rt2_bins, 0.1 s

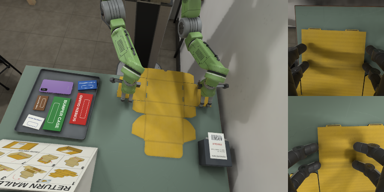R 438 -69 9, -7 -10 -99, -100 0 7, 57, tips 18 -36 137, 18 36 137, -18 37 137, -18 -36 137. L 415 348 23, -7 21 -98, 100 1 -7, 105, tips 18 60 147, 18 -60 147, -18 -60 147, -18 60 147. Base. Camera 813 -29 808, -41 6 -91, -7 99 10

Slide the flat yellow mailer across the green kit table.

0 120 127 128 128 128 128 140 128 128 128 128 128 128 128 128 128 128 128 128 120 128 128 128 128 128 44 128 128 128 128 128 128 128 128 128 128 128 128 128 128 128
